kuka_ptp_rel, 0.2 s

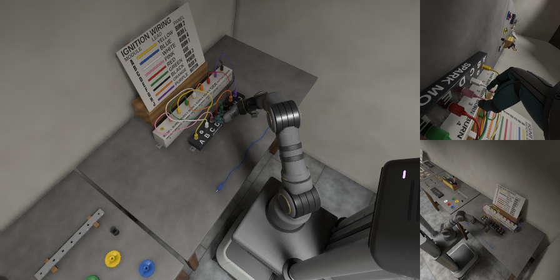R joints 33 43 -15 95 -98 -77 -23, 516 -201 954, 83 1 -55, 0 100 3, 16, tips 12 19 104, 13 60 106, 6 36 62. Torso joints 579. Base. Camera 136 379 1873, 31 -43 -85, -81 -59 1

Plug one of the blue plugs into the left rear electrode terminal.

PTP_REL {A1 1.05, A2 -6.02, A3 -1.92, A4 6.47, A5 -1.58, A6 -1.24, A7 -0.40}
GRIP(15.6)
